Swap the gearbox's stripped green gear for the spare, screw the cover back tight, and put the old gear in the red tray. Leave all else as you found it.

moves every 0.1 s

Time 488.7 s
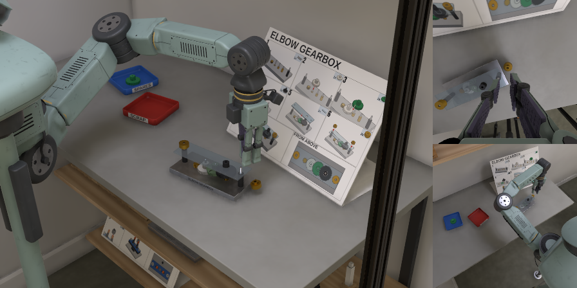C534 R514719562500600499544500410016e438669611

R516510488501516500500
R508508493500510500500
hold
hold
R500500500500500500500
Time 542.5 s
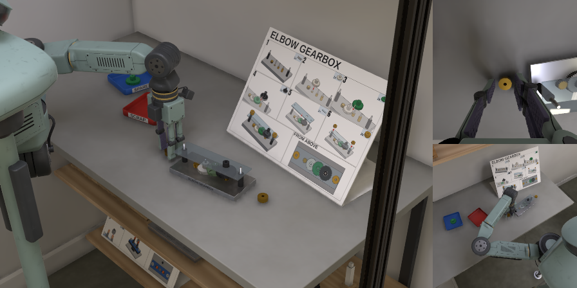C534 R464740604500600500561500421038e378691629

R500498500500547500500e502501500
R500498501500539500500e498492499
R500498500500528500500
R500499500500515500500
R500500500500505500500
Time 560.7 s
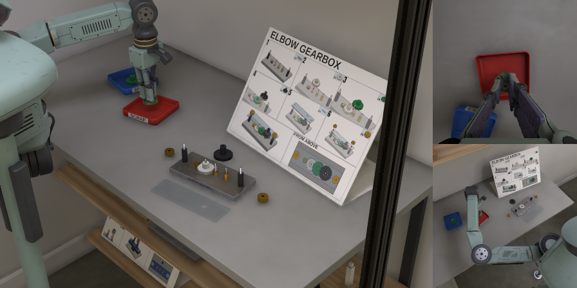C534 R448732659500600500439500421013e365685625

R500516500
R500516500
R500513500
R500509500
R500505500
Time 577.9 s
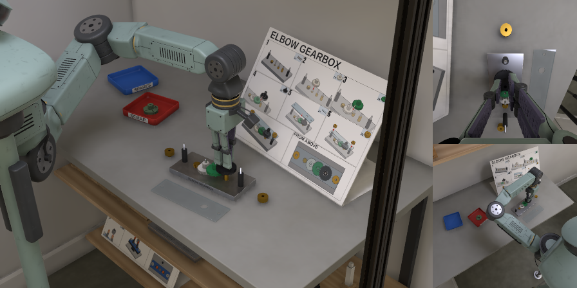C534 R500728573500600500439500421013e424673621

R500507500
R500506500
hold
R500501500
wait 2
R500500500500500500514
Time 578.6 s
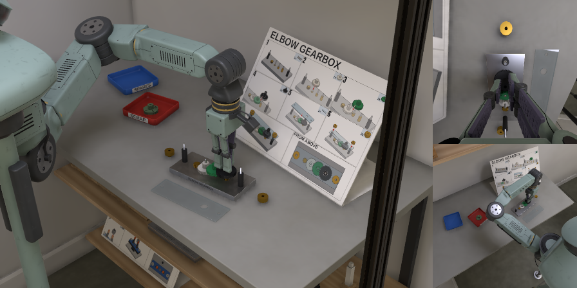C534 R500730573500600500439500421013e424674621

hold
hold
hold
hold
hold
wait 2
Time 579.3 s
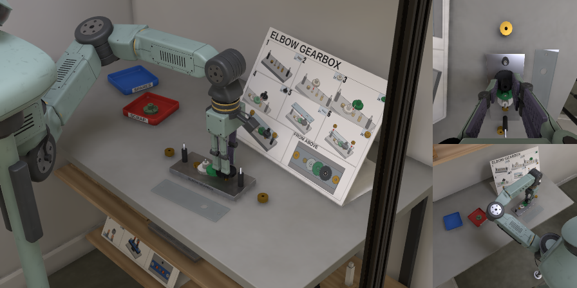C534 R500730573500600500439500421028e424674621

R500493500
R500484500500500500507
R500477500
R498476498500500500515
R488485492
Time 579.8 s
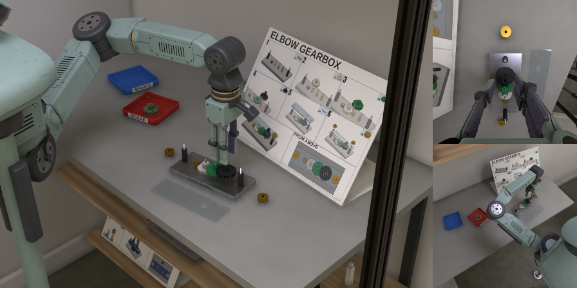C534 R500721572500600500439500421041e424670620

R477496484500500500510
R471501481
R470502479500500500518
R469510478
R469520478499500501513
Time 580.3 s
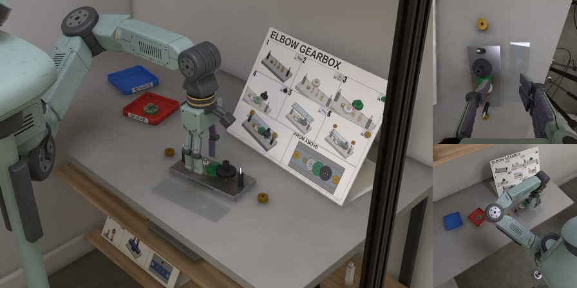C534 R486722562501600501439501421061e417668621

R476528484
R486531491
R494528496
R498520498
R500509500
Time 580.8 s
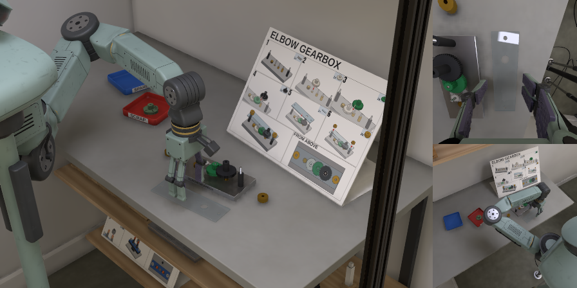C534 R478736558500600500439500421067e416673623

R500502500
hold
hold
R501507500
R501513500
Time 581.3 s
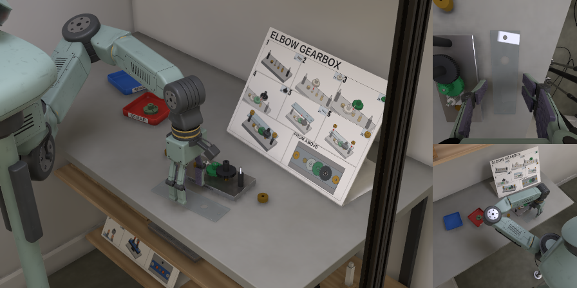C534 R478739558500600500439500421067e416673623

R500516500
R500513500
R500508500
hold
hold
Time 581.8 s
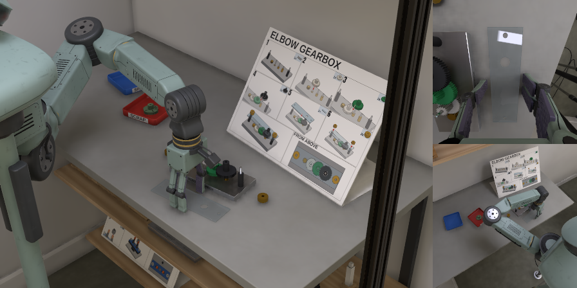C534 R479743558500600500439500421067e417676624

R500500500500500500478
hold
hold
hold
hold
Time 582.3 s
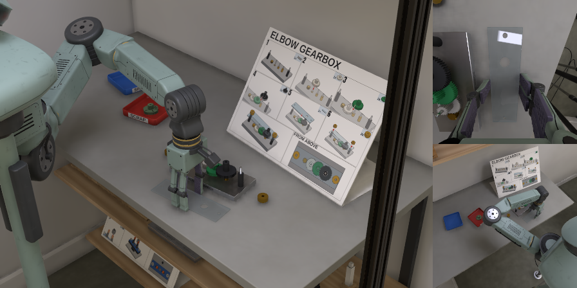C534 R479743558500600500439500421055e417676624

hold
hold
hold
hold
hold
R500492500
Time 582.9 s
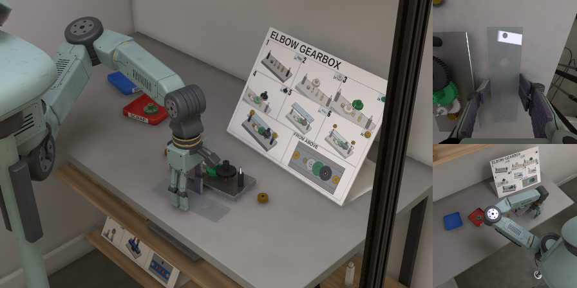C534 R478743557500600500439500421055e417676624

R500481500
R501468501e496490498
R502459504e495487497
R506456510e494485496
R511457518e494487497
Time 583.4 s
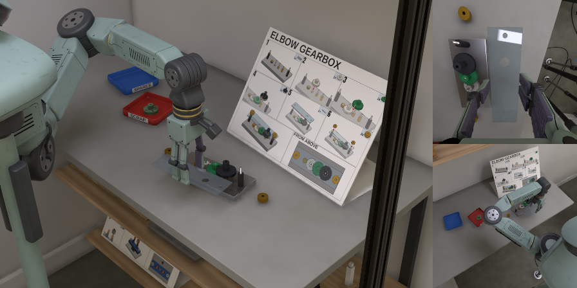C534 R480723560500600499439500421055e415670622

R518470530
R524485539
R524500539
R520509532
R512514520
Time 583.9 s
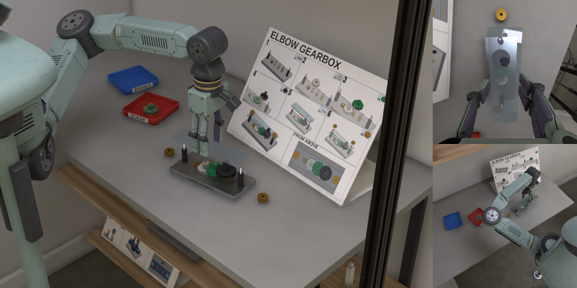C534 R490719577499600499439499421055e414671623

R505515508501500499500
R501511501
hold
R500501500
hold
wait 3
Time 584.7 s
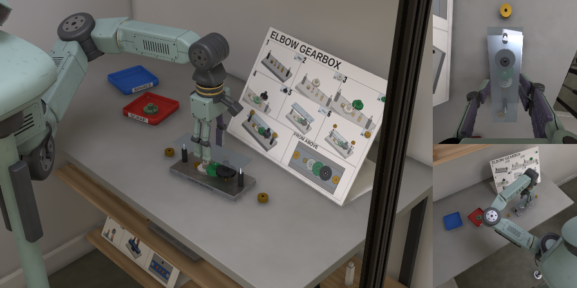C534 R492723579500600500439500421055e414673624

R500502500
R500505500
R500505500
R500504500
R500503500
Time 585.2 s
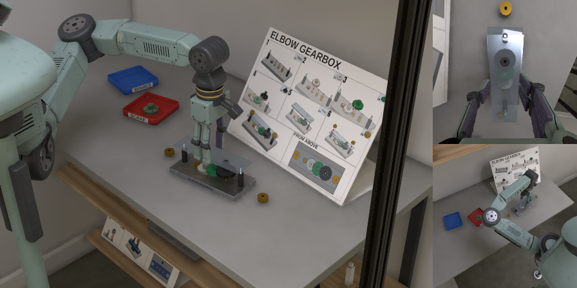C534 R492725579500600500439500421055e414674624

R500503500
R500502500
R500502500
hold
R500501500
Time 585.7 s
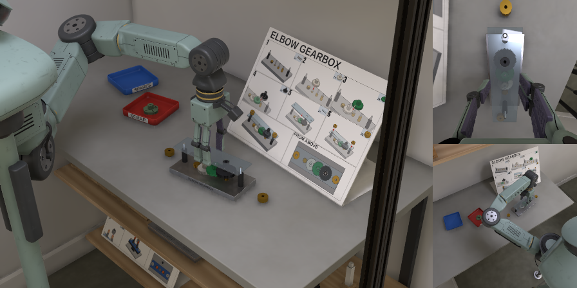C534 R492727579500600500439500421055e414674624

hold
hold
R500503500
R500507500
R500508500
R500507500
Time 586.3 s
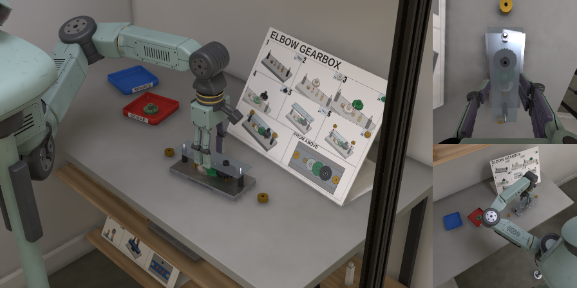C534 R492729579500600500439500421055e414675625

R500504500
hold
hold
R500501500500500500511
hold
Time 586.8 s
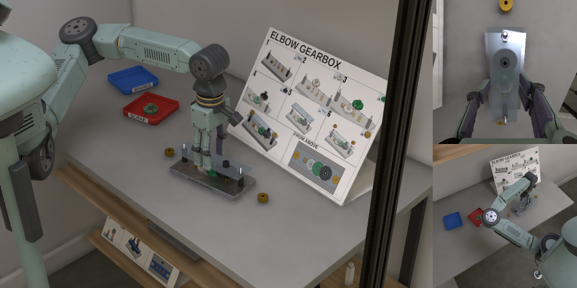C534 R492730579500600500439500421055e414676625

hold
hold
hold
hold
R500492500500499500500
R500483499500497500500
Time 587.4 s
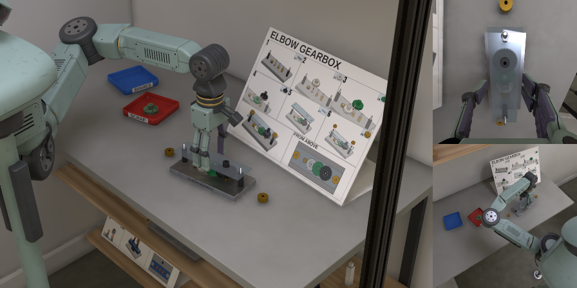C534 R492730579500600500439500421066e414675625

R503475497500492500500
R508473494500488500491
R519480485500485500500
R530490477500484500483
R537497471500484500500
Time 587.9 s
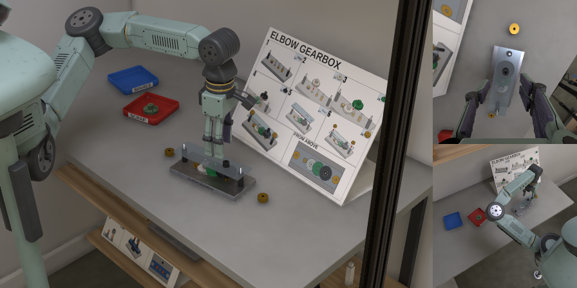C534 R499718573500600500459500409054e422667619

R538500471500484500487e542496479
R538500470500484500500e545509480
R537503471500483499492e543511479
R530514477500483499500e531509483
R520524485501484499500
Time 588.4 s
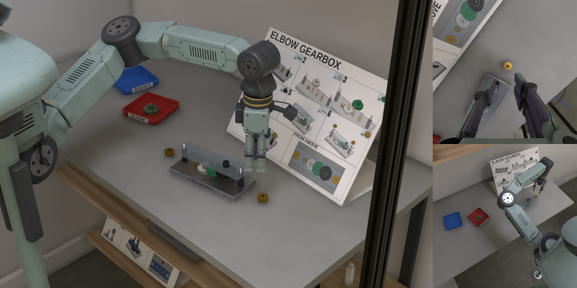C534 R518720558499600500488500401038e444669608

R510533492500485499500
R503535498500487499500
R500528501500491499500
R500518500500496500500
R500509500
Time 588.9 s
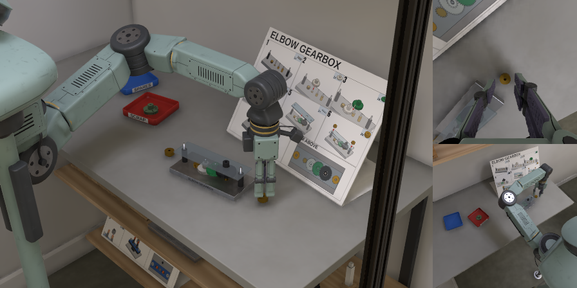C534 R521735556500600500508500400038e447674607

R500504500
hold
hold
hold
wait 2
R500505500
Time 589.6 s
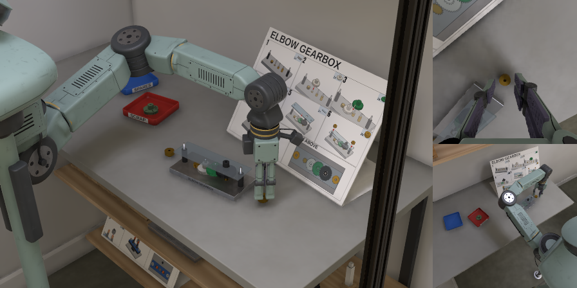C534 R521736556500600500508500400038e447675608

R500511500
R500512500
R500509500500500500477
R500506500
R500503500
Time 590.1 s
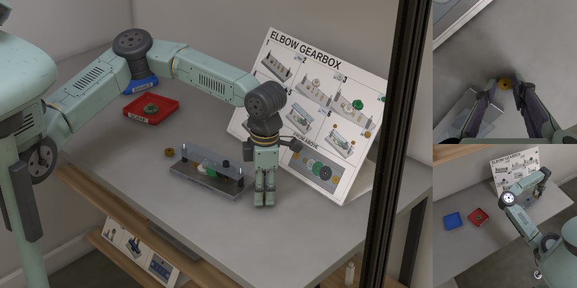C534 R521741556500600500508500400030e448677608

R500501500
hold
hold
hold
hold
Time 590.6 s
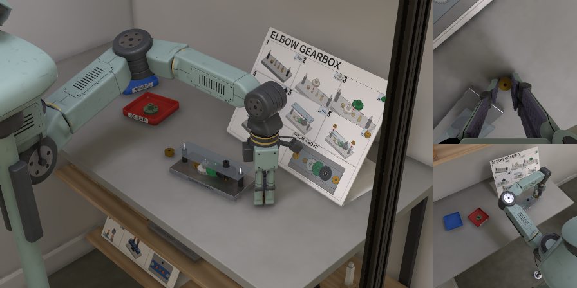C534 R521741556500600500508500400024e448677608

R500492500500498500500
R500483500500496500500
R500474501500491500500
R499470501500486500500
R498467502500482500500
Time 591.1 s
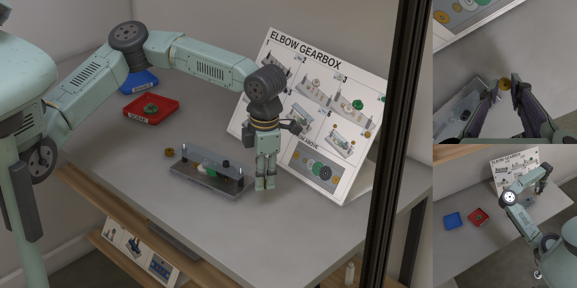C534 R521729556500600500524500403024e446672607

R496468504500481500500e494490500
R493470506500481500500e494498504
R489476508500481500500e491496505
R483483513500480500500
R478492517500481501500
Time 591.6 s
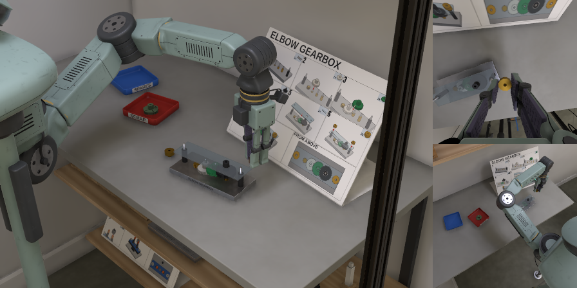C534 R515717561501600500557500418024e441667609

R479501518500482501500
R483508514500485501500
R490512508500489500500e490505508
R496512503500494500500e498511506
R500508500500497500500e503513504
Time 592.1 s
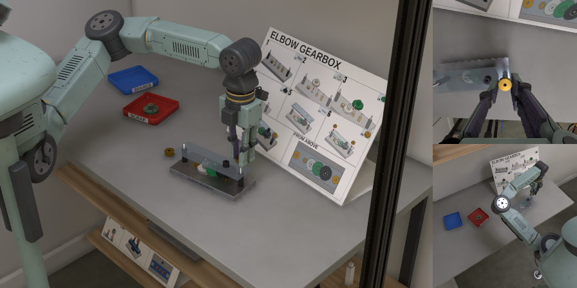C534 R509721566500600500573500432024e433668614

R500504500e504512503
hold
hold
hold
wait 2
R500502500
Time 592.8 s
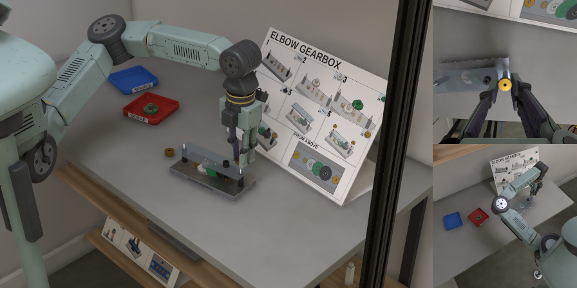C534 R509722566500600500574500432024e433671615

R500504499
R501505499
R501504500
R500503500
R500502500
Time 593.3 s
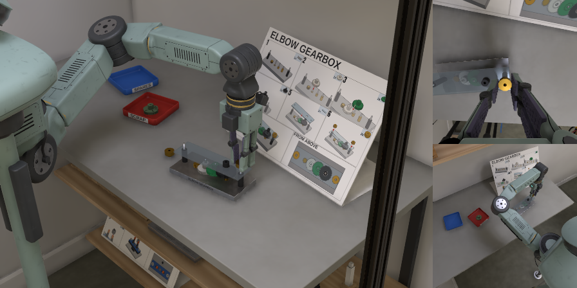C534 R509724566500600500574500432024e434672616

R500502500
R500502500
R500502500
hold
hold
hold
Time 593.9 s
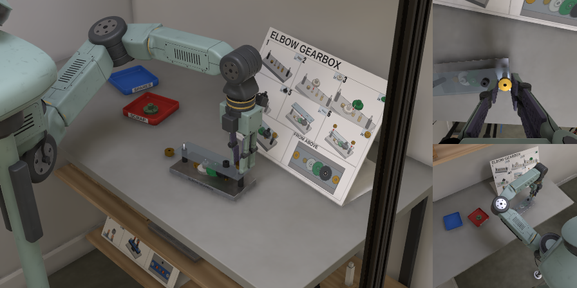C534 R509725566500600500574500432024e434672616

R500502500
R500503500
R500504500
R500503500500502500500
R500502500500511500500
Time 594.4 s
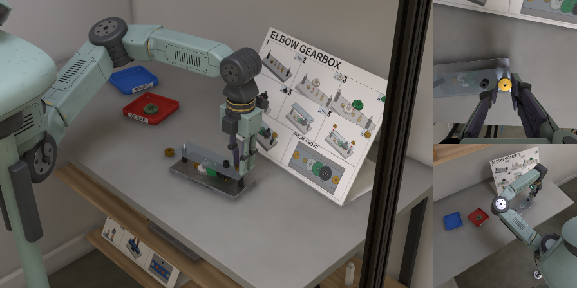C534 R509726566500600500572500430024e434673616

R500501500500523500500
R500501500500538500500
R500501500500548500500
R500501500500553500500
R500501500500553500500
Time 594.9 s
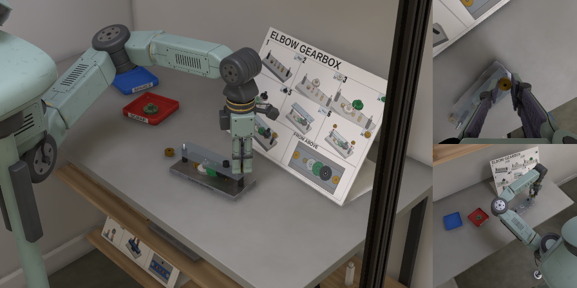C534 R509726566500600500501500400024e435678617

R500501500500555500500
R500501500500554500500e501502500
R500501500500554500500
R500501500500554500500
R500501500500555500500e502505500
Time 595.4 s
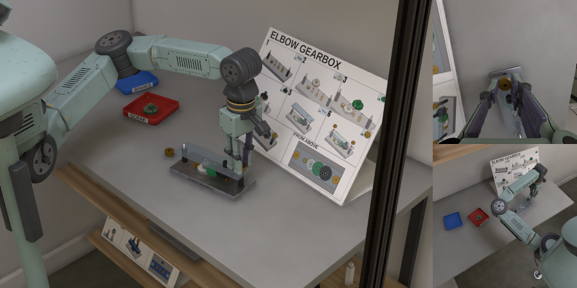C534 R509726566500600500416500446024e436682617

R500501500500554500500e499494499
R500501500500555500500
R500501500500554500500
R500501500500553500500e500496499
R500501499500554500500
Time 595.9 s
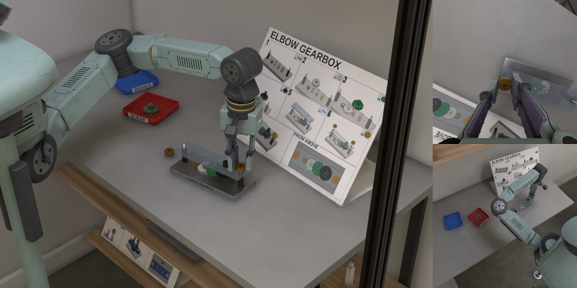C534 R509726566500600500410500543024e436681617

R500501499500553500500
R500501500500554500500e499499500
R500501500500555500500e498493499
R500501500500554500500
R500501500500555500500
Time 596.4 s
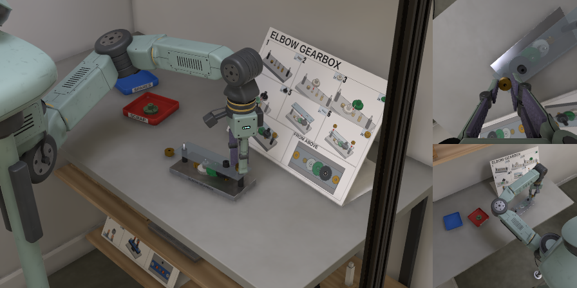C534 R509726566500600500487500599024e436681617

R500501500500552500500
R500501500500543500500
R500501500500531500500
R500501500500516500500
R500501500500506500500
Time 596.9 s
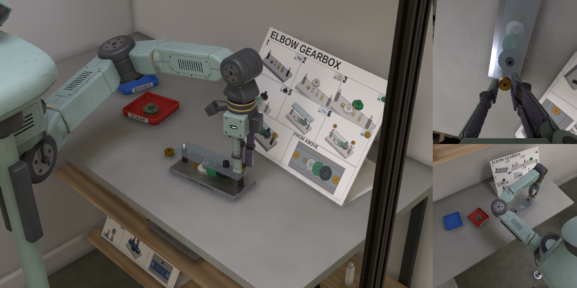C534 R509726566500600500544500590024e437685617

hold
hold
R500501500500488500510
R500500500500475500507
R501499500500461500500
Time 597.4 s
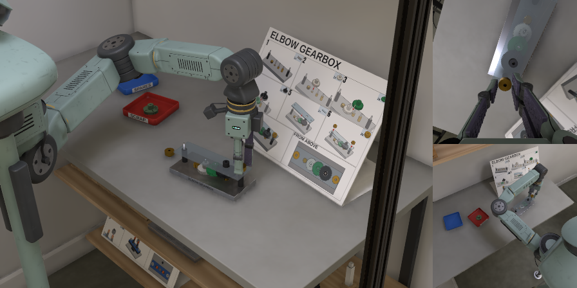C534 R509726566500600500522500598031e437684617

R501498500500449500500
R500498500500444500500
R500498500500445500500
R500498500500445500500
R500498500500444499500
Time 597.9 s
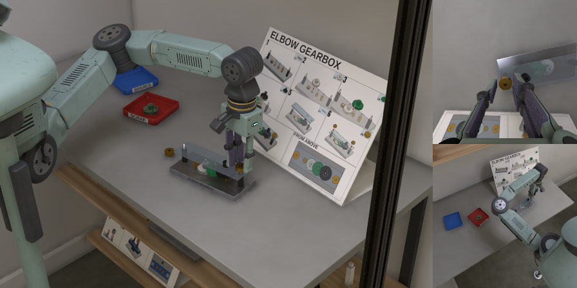C534 R509726566500600500435500576031e435677616

R500498500500445500500
R500499500500444500500
R500500500500445500500
R500500500500444500500e497491498
R500499500500445500500e499498500
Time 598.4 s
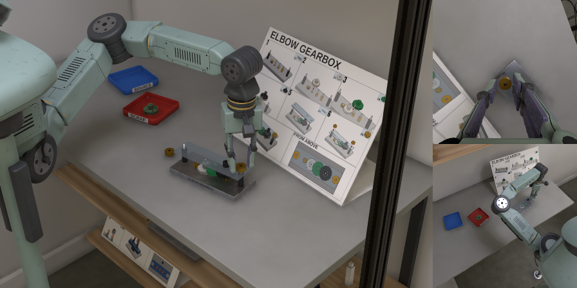C534 R509725566500600500404500473031e433670615

R500500500500445500500
R500500500500445500500e499500501
R500500500500444500500e499501501
R500501500500444500500e500503501
R500500500500445500500e500503501
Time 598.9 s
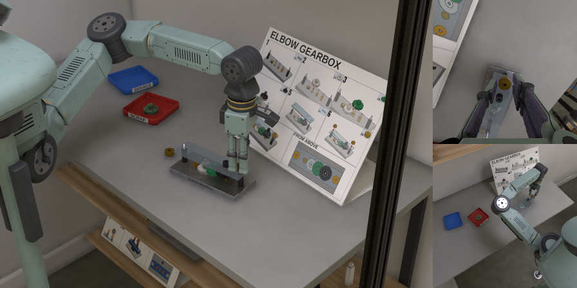C534 R509725566500600500474500403031e433669615

R500500500500445500500e499499500
R500500500500444500500e500501500
R500500500500444500500
R500500500500443500500e500499500
R500499500501444500500e500501501
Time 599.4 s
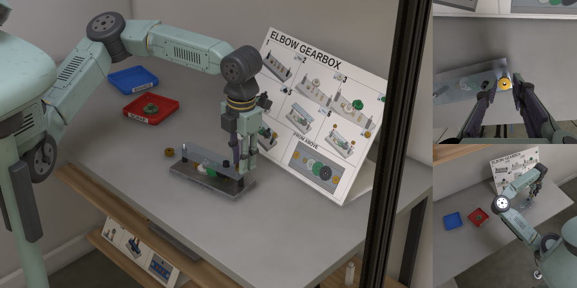C534 R509725566500600500571500429031e433669615

R500500500500445500500e500500500
R500501500500445500500e501504501
R500502500500444500500
R500503500500444500500e499494498
R500502500500446500500e500501500
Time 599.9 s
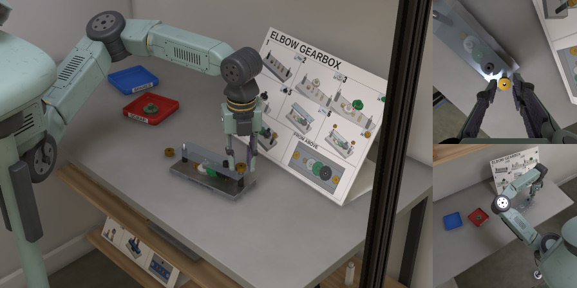C534 R509726566500600500597500524031e433668615

R500501500500455500500
R500501500500471500484
R499501500500495500500
R499501500500518500500
R499501501500537500500e503515505
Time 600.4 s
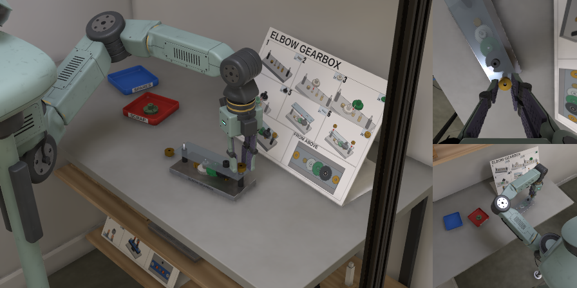C534 R509726566500600500592500539024e433669615

R500500501500550500500
R500500501500556500500
R500501501500556500500
R500501501500555500500
R500501501500555500500
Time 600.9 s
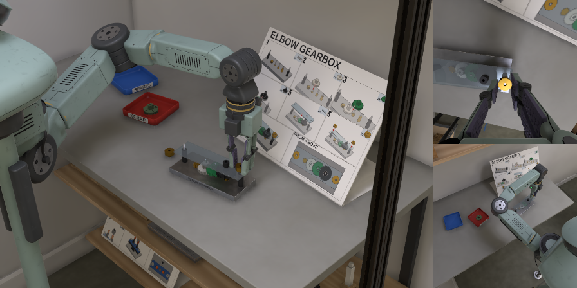C534 R509726566500600500581500441024e435677617

R500501501500555500500e505516502
R501500501500555500500
R501500501500556500500e501499499
R501501500500557500500
R501501500500555500500
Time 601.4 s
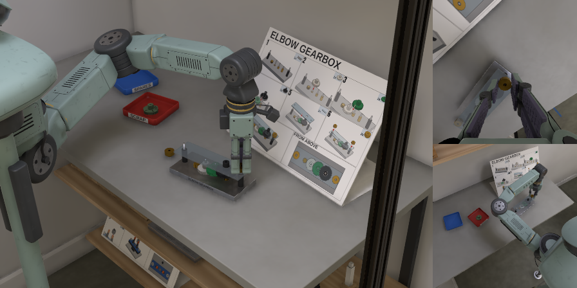C534 R509726566500600500491500400024e436681617

R501501500500556500500e500496499
R501501500500556500500
R501501500500556499500
R501500500500556500500e500500500
R501501500500556500500e498493499
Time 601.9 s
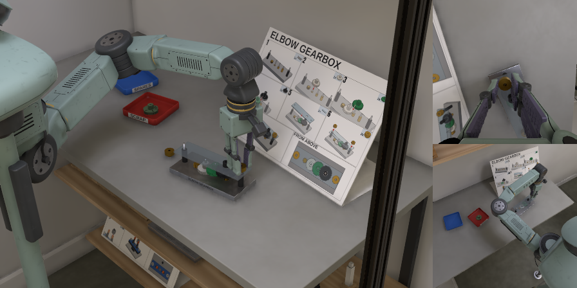C534 R509726566500600500415500448024e436681617

R501501499500556500500
R500501499500555500500e502504500
R500501499500556500500e499496500
R500501499500556500500
R500501499500556500500
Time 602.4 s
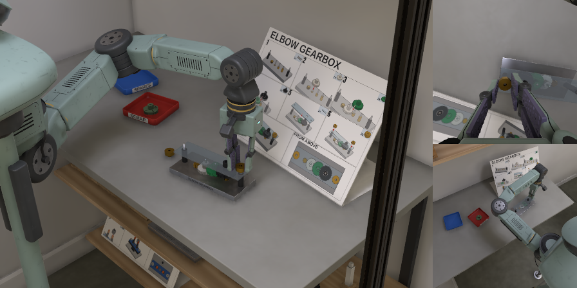C534 R509726566500600500417500556024e436681617

R500501499499556500500e499498500
R500500499499555500500
R499500499500555500500
R499500499500556500500
R499500500500555500500
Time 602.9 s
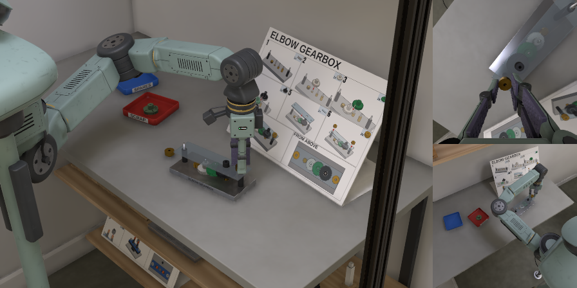C534 R509726566500600500506500600024e437683617

R499500500500544500500
R499500500500532500500
R499500500500518500500
hold
hold
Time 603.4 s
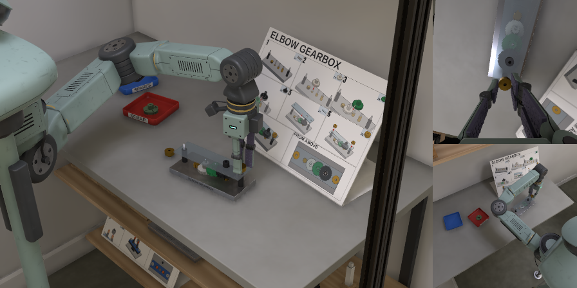C534 R509726566500600500545500590024e438686617

R500500500500488500510
R500500500500475500507
R500499500500461500500
R500498500500450500500
R500498500500445500500
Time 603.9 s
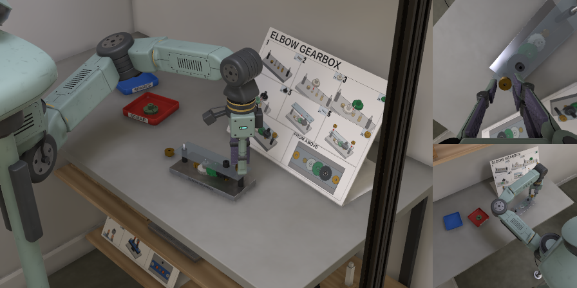C534 R509726566500600500483500598031e437683617

R500498500500444500500
R500498500500444500500
R500498501500444500500
R500499500499444500500e494482497
R500499500500444500500
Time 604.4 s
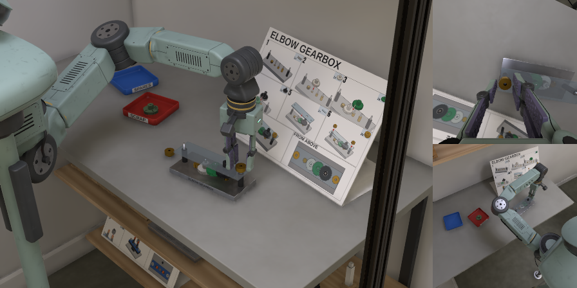C534 R509725566500600500411500545031e435675616

R500500500500443500500
R501500500500444499500
R500500500500445499500e499498500
R500500500500444500500
R500500500499443500500e500498499
